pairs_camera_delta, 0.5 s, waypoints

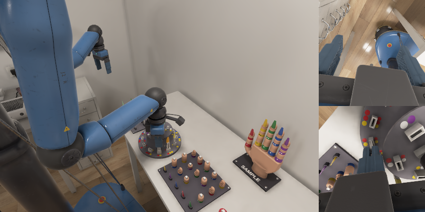R -2 154 758, 5 81 58, 1 -58 81, 2. L -345 -229 1148, 5 81 58, 76 35 -55, 94. Base. Camera 634, -5 -81 -58

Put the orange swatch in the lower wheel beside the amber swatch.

R: position x=+0 y=+3 z=+3 grip=+15 | L: position x=+0 y=+0 z=+0 rotation rx=+0.1 ry=+0.0 rz=+0.0 grip=+1 | base forward=+0 left=+0 turn_left=+0.0
